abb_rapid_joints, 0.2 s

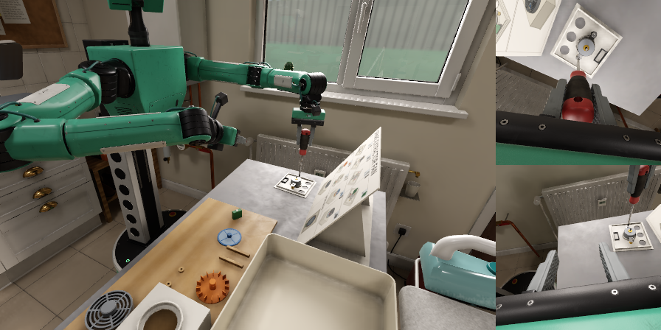R joints 71 71 -74 111 -44 50 -64, 537 -219 235, 11 88 -46, 99 -12 1, 56. L joints 87 3 -81 50 -98 95 -33, 739 -10 177, 0 0 -100, -99 -16 0, 33. Torso joints 664. Base. Camera 810 -886 525, -28 84 -47, 94 33 3
T_ROB_R: MoveAbsJ [71.4,70.8,-74.0,111.5,-43.9,49.8,-63.7], vmax, fine, tool0;
T_ROB_R: g_MoveTo 56.4;
T_ROB_L: MoveAbsJ [87.5,2.7,-81.5,50.5,-97.5,94.7,-33.3], vmax, fine, tool0;
T_ROB_L: g_MoveTo 32.8;
Set_torso [663.6];
Set_base [0.0,0.0,0.0];

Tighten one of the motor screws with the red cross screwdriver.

T_ROB_R: MoveAbsJ [71.4,70.6,-74.1,111.1,-43.9,49.9,-63.6], vmax, fine, tool0;
T_ROB_L: MoveAbsJ [87.0,2.9,-82.3,50.7,-97.3,93.9,-48.2], vmax, fine, tool0;
T_ROB_L: g_MoveTo 0.1;
Set_base [-0.1,0.0,0.0];
